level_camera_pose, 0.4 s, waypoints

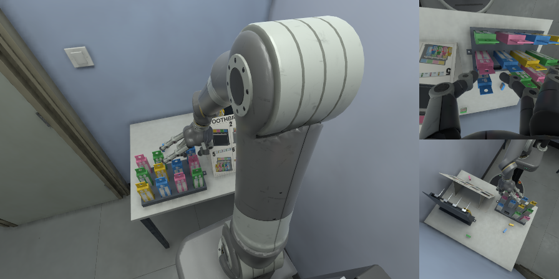R -72 624 468, -23 97 3, -94 -21 -27, 45, tips 0 -35 176, 30 123 159, 0 33 178, -30 124 157. Base. Head -23 49. Camera 819, 0 75 66, 100 0 0
R482656367477597503406479473045t500500500i500500500m500500500r500500500 B500500500 E500500

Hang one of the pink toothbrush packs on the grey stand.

R482661367477597504406479473045i500502498m500499500 E501500
